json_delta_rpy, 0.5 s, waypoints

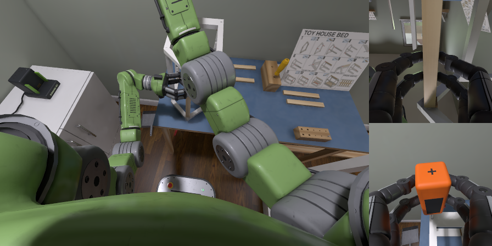R 763 141 537, 90 0 -44, 0 -100 0, 35, tips 19 -24 144, 18 27 146, -18 28 146, -18 -22 143. L 484 44 255, -1 -100 0, 100 -1 1, 14, tips 19 15 144, 18 -15 145, -18 -15 145, -18 15 145. Base. Camera 89 9 732, 44 6 -90, 13 -99 0

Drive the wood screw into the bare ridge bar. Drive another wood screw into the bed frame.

{"right": {"position": {"x": 5.6, "y": 2.9, "z": -28.4}, "rotation": {"roll": -0.2, "pitch": 1.9, "yaw": -0.9}, "grip": 0.16, "thumb": {"thumb_x": -1.1, "thumb_y": 37.4, "thumb_z": -20.9}, "index": {"index_x": 0.0, "index_y": -53.8, "index_z": -35.5}, "middle": {"middle_x": 0.0, "middle_y": -55.1, "middle_z": -36.0}, "ring": {"ring_x": 0.0, "ring_y": 47.9, "ring_z": -30.9}}, "left": {"position": {"x": 2.5, "y": -0.2, "z": -0.6}, "rotation": {"roll": 0.0, "pitch": 0.3, "yaw": 0.4}, "grip": 0.00, "thumb": {"thumb_x": -0.2, "thumb_y": -34.0, "thumb_z": -21.1}, "index": {"index_x": -1.0, "index_y": 49.7, "index_z": -42.8}, "middle": {"middle_x": 0.0, "middle_y": 49.9, "middle_z": -44.0}, "ring": {"ring_x": -1.0, "ring_y": -47.4, "ring_z": -35.2}}, "base": {"forward": 0.1, "left": 0.2, "turn_left": 0.0}}
